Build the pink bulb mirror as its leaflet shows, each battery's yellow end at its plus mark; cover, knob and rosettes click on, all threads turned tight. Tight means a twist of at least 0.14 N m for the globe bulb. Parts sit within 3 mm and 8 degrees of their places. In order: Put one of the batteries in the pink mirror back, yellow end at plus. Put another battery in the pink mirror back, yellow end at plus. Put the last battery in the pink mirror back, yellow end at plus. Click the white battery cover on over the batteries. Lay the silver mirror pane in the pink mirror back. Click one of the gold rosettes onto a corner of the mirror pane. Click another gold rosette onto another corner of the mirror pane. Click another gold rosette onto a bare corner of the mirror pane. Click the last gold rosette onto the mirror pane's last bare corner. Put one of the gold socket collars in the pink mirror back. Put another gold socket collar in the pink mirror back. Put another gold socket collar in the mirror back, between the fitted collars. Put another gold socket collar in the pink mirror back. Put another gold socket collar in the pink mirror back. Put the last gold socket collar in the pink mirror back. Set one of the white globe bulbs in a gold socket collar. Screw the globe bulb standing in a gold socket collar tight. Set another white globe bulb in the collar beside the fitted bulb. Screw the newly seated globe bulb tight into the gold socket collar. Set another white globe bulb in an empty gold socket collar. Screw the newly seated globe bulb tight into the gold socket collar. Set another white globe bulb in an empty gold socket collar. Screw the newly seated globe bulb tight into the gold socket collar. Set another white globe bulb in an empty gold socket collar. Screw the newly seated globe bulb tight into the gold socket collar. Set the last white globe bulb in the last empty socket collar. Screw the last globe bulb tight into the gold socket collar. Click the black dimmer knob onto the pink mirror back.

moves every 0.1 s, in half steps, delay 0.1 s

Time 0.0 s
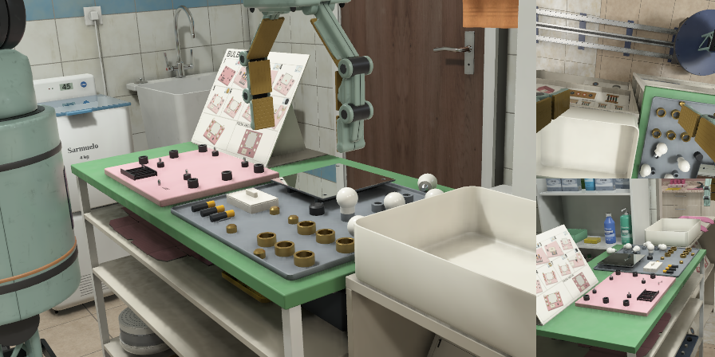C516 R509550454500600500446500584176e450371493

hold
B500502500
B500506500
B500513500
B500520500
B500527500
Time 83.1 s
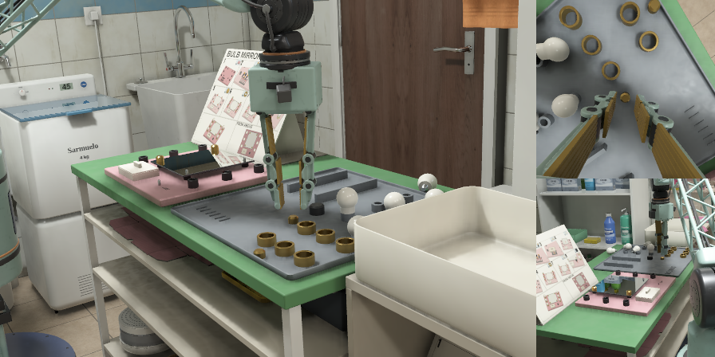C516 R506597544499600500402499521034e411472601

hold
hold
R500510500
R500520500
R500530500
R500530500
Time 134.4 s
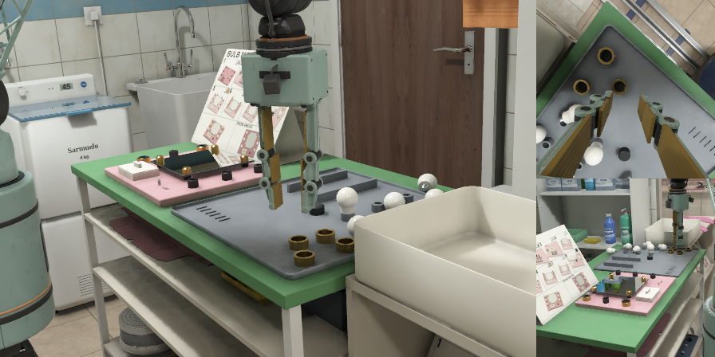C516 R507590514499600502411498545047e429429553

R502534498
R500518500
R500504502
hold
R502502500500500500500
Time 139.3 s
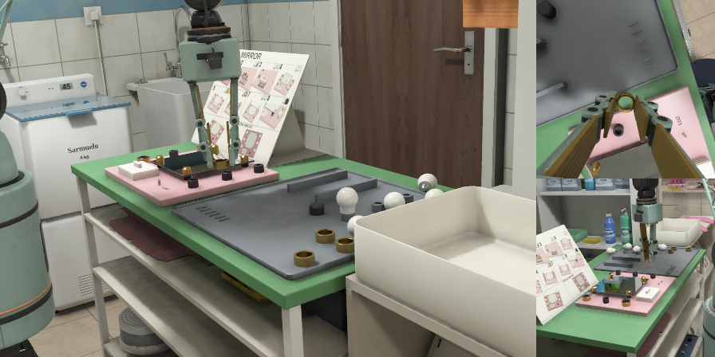C516 R468587597501600498400501493032e402404601

R452500601505480503500
R452502601507480503500
R452500601507482503500
R451500603507482503500
R451500603505480503500
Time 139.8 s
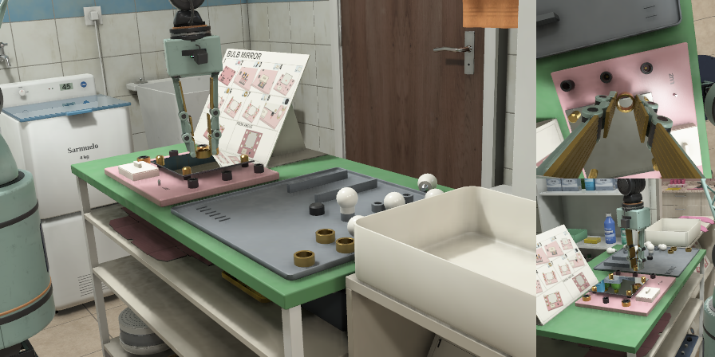C516 R456587623501600498403500476032e395401614

R453502603505480503500
R453500603507480503500
R452500601507482503500
R450500601507482503500
R451502603505480503500
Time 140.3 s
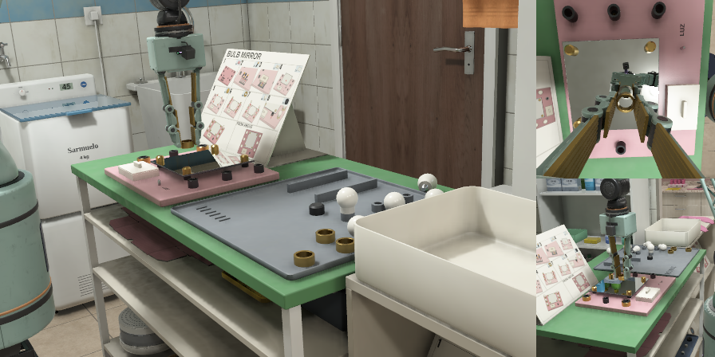C516 R443587650502600498408501460032e388400627

R453502603505480505500
R456504598507482505500
R460510585507484505500
R472526556
R489538527505496503500
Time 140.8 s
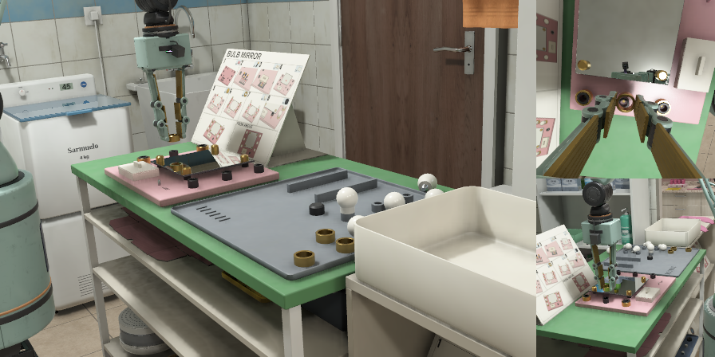C516 R432589672501600498415500447032e385402640

R499532506
R500516500
R502504500
hold
hold
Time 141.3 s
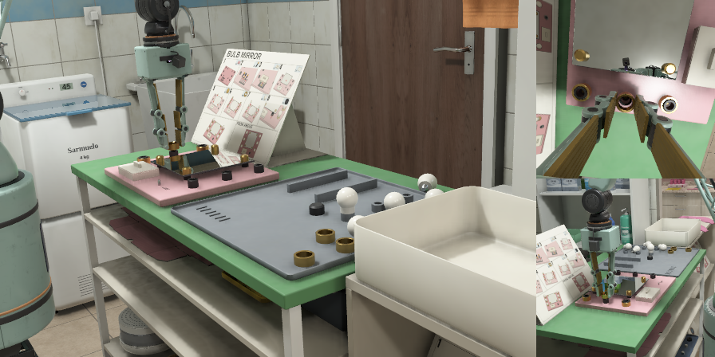C516 R432594673500600500416500446032e389404642

hold
hold
R500502500
R500506500
R500508500
R500510500
